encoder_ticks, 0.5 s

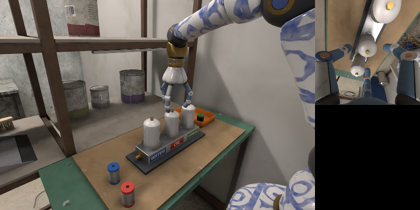R joints -22 24 -36 89 15 72 173, 529 -41 209, 1 0 -100, -98 17 0, 84, tips 0 -50 146, 43 25 146, -44 25 146. Torso joints 471. Base. Camera 151 445 460, 64 -67 -38, -72 -70 3
1803,2321,1638,3058,2217,2865,4019,84,0,-50,146,43,25,146,-44,25,146,471,0,0,2048

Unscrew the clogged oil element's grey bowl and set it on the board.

1808,2351,1650,3114,2239,2786,4001,66,0,-41,146,35,20,146,-37,21,146,471,0,0,2048
